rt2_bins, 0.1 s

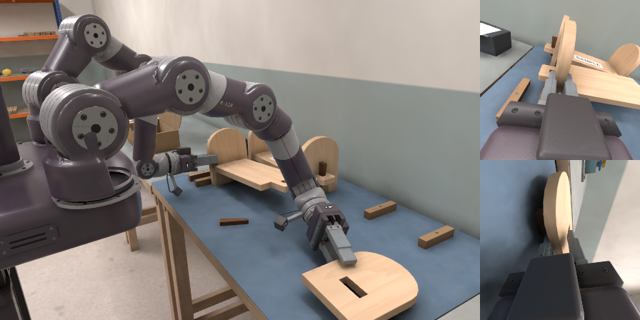R 450 -347 43, -33 -89 -33, -1 -34 94, 32. L 484 251 92, 99 -1 -11, 0 -99 13, 18. Base. Camera -19 -761 476, 49 81 -33, 85 -53 -5

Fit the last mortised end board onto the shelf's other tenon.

0 128 128 132 125 129 128 255 128 128 128 128 128 128 255 128 128 128
